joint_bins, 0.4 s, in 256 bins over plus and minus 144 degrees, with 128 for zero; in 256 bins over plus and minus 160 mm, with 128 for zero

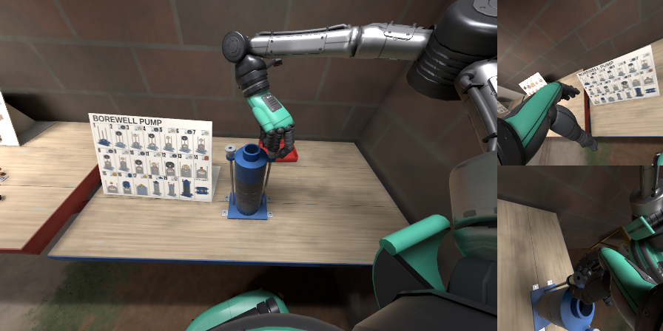R joints 123 38 -115 94 126 -115 -154, 412 -209 1035, -1 0 -100, -90 -44 1, 31, tips 15 24 124, 24 69 125, 6 70 125, -10 40 66, -22 39 59. L joints 91 62 -38 120 79 -110 47, 426 247 1210, 0 0 -100, -100 0 0, 96, tips 15 12 123, 21 -106 124, 4 -106 125, -13 -107 122, -28 -104 102. Torso joints 254. Base. Head -20 40. Camera 129 -29 1307, 64 -26 -72, -34 -94 4

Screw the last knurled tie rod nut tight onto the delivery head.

128 128 128 128 128 128 129 55 128 131 128 128 125 128 128 124 128 128 128 128 128 128 128 128 128 128 128 128 128 128 255 128 128 128 128 128 128 128 128 128 128 128 128 128 128 128 128 128 128 128 128 128
